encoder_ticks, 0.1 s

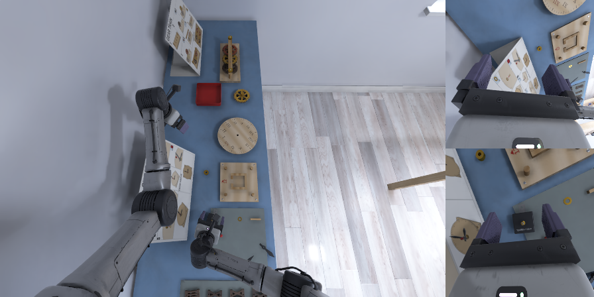R joints -3 2 -72 77 -47 -78 -79, 232 44 99, 66 -19 -72, -28 -96 0, 75. L joints 30 -7 8 78 0 -103 141, 587 190 310, 8 -18 -98, -58 -81 9, 94. Torso joints 700. Base. Head 0 69. Camera 216 0 983, 36 0 -93, 0 -100 0
2014,2066,1224,2919,1508,1162,1145,75,2393,1964,2139,2936,2047,872,3650,94,700,0,0,2048,2049,2831

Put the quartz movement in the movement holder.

2017,2058,1223,2886,1505,1178,1163,75,2393,1963,2139,2936,2047,872,3651,94,700,0,0,2048,2049,2831
